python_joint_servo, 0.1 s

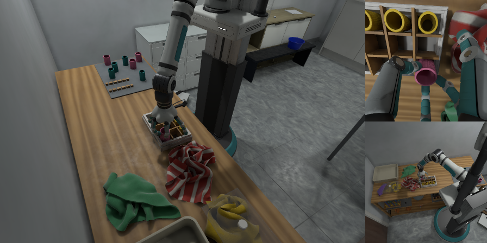R joints -22 68 77 0 35 -1, 623 231 89, 0 0 -100, 92 39 0, 37, tips 0 -27 145, 89 -29 146, 15 22 146, -16 21 146, -89 -29 145. Torso joints 867. Base. Camera 1054 738 769, -54 -50 -68, -71 70 5
arm.servo_j([-0.388, 1.186, 1.342, 0.002, 0.615, -0.013])
arm.gripper.move(0.037)
arm.move_thumb(0.000, -0.027, 0.145)
arm.move_index(0.089, -0.029, 0.146)
arm.move_middle(0.015, 0.022, 0.146)
arm.move_ring(-0.016, 0.021, 0.146)
arm.move_little(-0.089, -0.029, 0.145)
torso.move(0.867)
base.move(0.000, 0.000, 0.000)

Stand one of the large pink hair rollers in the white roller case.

arm.servo_j([-0.388, 1.219, 1.324, 0.002, 0.598, -0.012])
arm.gripper.move(0.023)
arm.move_thumb(0.000, -0.017, 0.141)
arm.move_middle(0.009, 0.014, 0.143)
arm.move_ring(-0.010, 0.012, 0.142)
